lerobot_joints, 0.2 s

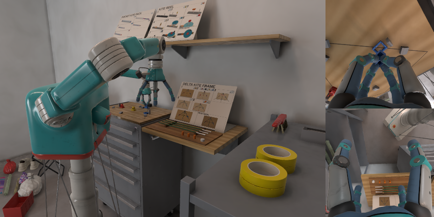R joints 116 55 -77 99 123 -98 -19, 395 -141 270, 0 0 -100, 0 100 0, 126, tips 0 -73 123, 72 0 123, 0 72 123, -72 0 123. L joints 98 116 -102 111 -76 82 -32, 311 554 97, 0 0 -100, 74 -67 0, 8, tips 0 10 123, 11 0 123, 0 -11 122, -10 0 123. Torso joints 480. Base. Camera 407 -978 431, 2 97 -24, 100 -2 0
{"right_j1.pos": 116.4, "right_j2.pos": 55.2, "right_j3.pos": -77.0, "right_j4.pos": 98.7, "right_j5.pos": 122.5, "right_j6.pos": -97.7, "right_j7.pos": -19.3, "right_grip.pos": 100, "right_thumb_x.pos": 0.0, "right_thumb_y.pos": -72.6, "right_thumb_z.pos": 123.2, "right_index_x.pos": 72.4, "right_index_y.pos": 0.0, "right_index_z.pos": 123.3, "right_middle_x.pos": 0.0, "right_middle_y.pos": 72.4, "right_middle_z.pos": 123.3, "right_ring_x.pos": -72.4, "right_ring_y.pos": 0.0, "right_ring_z.pos": 123.3, "left_j1.pos": 97.8, "left_j2.pos": 116.2, "left_j3.pos": -102.1, "left_j4.pos": 110.6, "left_j5.pos": -75.9, "left_j6.pos": 82.3, "left_j7.pos": -32.0, "left_grip.pos": 6, "left_thumb_x.pos": 0.0, "left_thumb_y.pos": 10.3, "left_thumb_z.pos": 122.8, "left_index_x.pos": 11.1, "left_index_y.pos": 0.0, "left_index_z.pos": 122.9, "left_middle_x.pos": 0.0, "left_middle_y.pos": -10.8, "left_middle_z.pos": 122.3, "left_ring_x.pos": -10.5, "left_ring_y.pos": 0.0, "left_ring_z.pos": 122.5, "t1.pos": 480.1, "forward.pos": 0.0, "left.pos": 0.0, "turn_left.pos": 0.0}

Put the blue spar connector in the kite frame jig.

{"right_j1.pos": 116.4, "right_j2.pos": 55.2, "right_j3.pos": -77.0, "right_j4.pos": 98.7, "right_j5.pos": 122.5, "right_j6.pos": -97.7, "right_j7.pos": -19.3, "right_grip.pos": 100, "right_thumb_x.pos": 0.0, "right_thumb_y.pos": -72.5, "right_thumb_z.pos": 123.2, "right_index_x.pos": 72.3, "right_index_y.pos": 0.0, "right_index_z.pos": 123.3, "right_middle_x.pos": 0.0, "right_middle_y.pos": 72.3, "right_middle_z.pos": 123.3, "right_ring_x.pos": -72.3, "right_ring_y.pos": 0.0, "right_ring_z.pos": 123.3, "left_j1.pos": 97.7, "left_j2.pos": 116.3, "left_j3.pos": -102.1, "left_j4.pos": 110.7, "left_j5.pos": -76.0, "left_j6.pos": 82.3, "left_j7.pos": -32.0, "left_grip.pos": 0, "left_thumb_x.pos": 0.0, "left_thumb_y.pos": -0.4, "left_thumb_z.pos": 116.7, "left_index_x.pos": -3.9, "left_index_y.pos": 1.0, "left_index_z.pos": 114.9, "left_middle_x.pos": 0.0, "left_middle_y.pos": 3.9, "left_middle_z.pos": 113.5, "left_ring_x.pos": 3.5, "left_ring_y.pos": 1.0, "left_ring_z.pos": 114.5, "t1.pos": 480.1, "forward.pos": 0.0, "left.pos": 0.0, "turn_left.pos": 0.0}
